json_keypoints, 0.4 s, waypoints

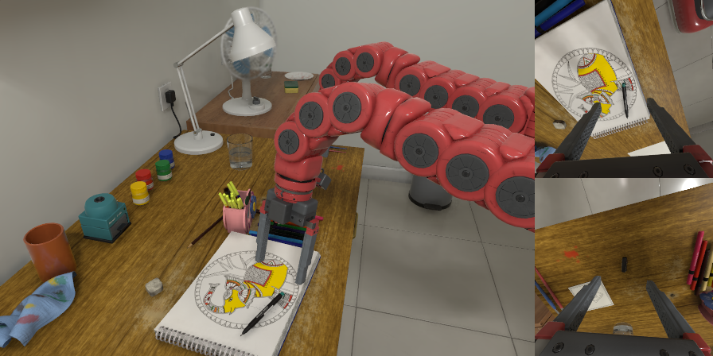R 720 -390 83, 16 -6 -98, 30 95 -1, 80. L 718 58 93, 10 24 -97, -92 40 0, 80. Camera 595 562 578, 24 -83 -50, -96 -27 -2
{"right": {"points": [700.3, -382.9, 201.3, 704.8, -437.5, 83.3, 735.1, -342.2, 82.8]}, "left": {"points": [706.4, 29.3, 209.1, 672.4, 77.6, 93.3, 764.3, 38.0, 93.1]}}

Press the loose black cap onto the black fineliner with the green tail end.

{"right": {"points": [699.7, -384.3, 188.0, 711.3, -419.4, 70.0, 729.5, -362.2, 70.0]}, "left": {"points": [705.6, 31.8, 197.1, 690.7, 71.9, 81.1, 746.0, 48.6, 81.4]}}
